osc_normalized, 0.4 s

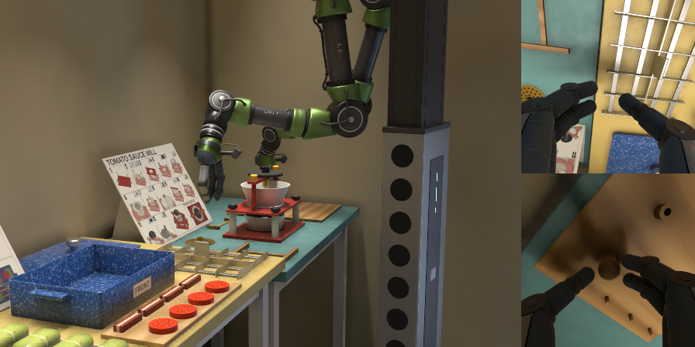R 554 -308 57, -7 4 -100, -87 49 7, 30, tips 0 -24 145, 12 23 146, -12 23 146. L 282 453 192, 0 0 -100, -21 98 0, 23, tips 0 20 145, 12 -20 146, -12 -20 146. Base. Camera -736 1902 536, 51 -85 -16, -86 -51 0

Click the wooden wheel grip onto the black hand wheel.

[0.005, 0.002, -0.007, 0.000, 0.000, 0.000, 0.64, 0.000, 0.024, -0.001, 0.000, -0.031, -0.001, 0.000, -0.025, 0.003, 0.000, 0.000, 0.000, 0.000, 0.000, 0.000, 0.64, 0.000, 0.000, 0.000, 0.000, 0.000, 0.000, 0.000, 0.000, 0.000, 0.000, 0.000, 0.000]
